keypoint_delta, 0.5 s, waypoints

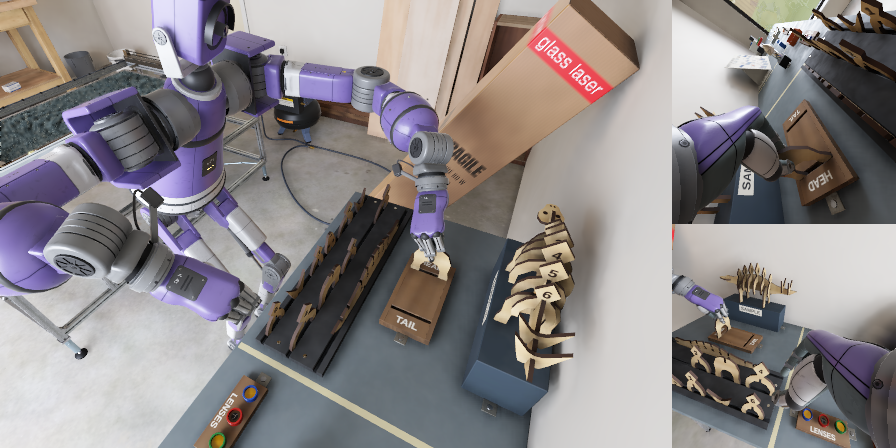R -157 464 316, 20 91 37, 88 0 -47, 14, tips 14 26 125, 15 67 125, 6 43 74, -10 40 66. L 192 571 488, 32 92 -21, 40 7 91, 0, tips 15 -35 124, 17 -51 125, 6 -45 65, -10 -42 58. Base. Camera 640, -2 70 72, 100 2 0

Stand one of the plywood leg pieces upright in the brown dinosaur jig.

R500500500504499498496499502t500500500i500500500m500500500r500500500 L500506500498501502498501502t501491497i501505498m500500500r500500500 B500500500
